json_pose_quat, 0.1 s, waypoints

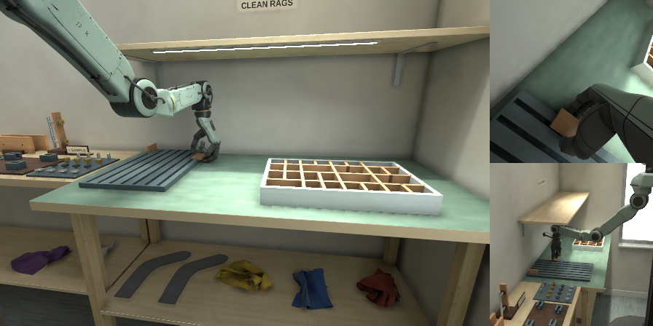R 722 -78 33, -2 56 -83, 4 -83 -56, 43, tips 19 25 148, 30 87 150, 8 87 150, -13 48 80. Base. Camera -255 -464 295, 94 19 -28, 19 -98 -2
{"arm": {"position": [0.722, -0.078, 0.033], "rotation": [0.291, -0.957, -0.022, 0.003], "gripper": 0.043, "thumb": [0.019, 0.025, 0.148], "index": [0.030, 0.087, 0.150], "middle": [0.008, 0.087, 0.150], "ring": [-0.013, 0.048, 0.080]}, "base": [0.000, 0.000, 0.000]}

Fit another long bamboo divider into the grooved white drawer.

{"arm": {"position": [0.723, -0.074, 0.033], "rotation": [0.292, -0.956, -0.018, 0.003], "thumb": [0.020, 0.025, 0.149], "index": [0.030, 0.087, 0.151]}}
